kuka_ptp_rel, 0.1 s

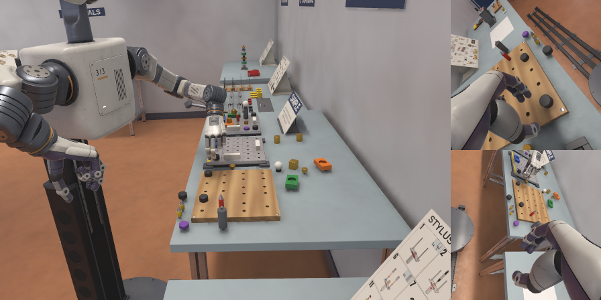R joints 62 113 -65 125 133 -67 -71, 295 -381 254, 0 0 -100, 26 97 0, 39, tips 15 20 124, 24 74 126, 6 74 125, -10 40 66, -22 39 59. L joints -4 63 -13 129 80 -64 -38, 349 229 81, 0 0 -100, -28 96 1, 44, tips 15 -17 124, 24 -76 126, 6 -77 126, -10 -40 66, -21 -40 59. Torso joints 790. Base. Camera 792 -872 589, -31 87 -39, 95 31 -5

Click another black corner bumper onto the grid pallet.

L: PTP_REL {A1 0.29, A2 -1.21, A3 -1.59, A4 0.27, A5 -2.22, A6 -0.02, A7 0.94}
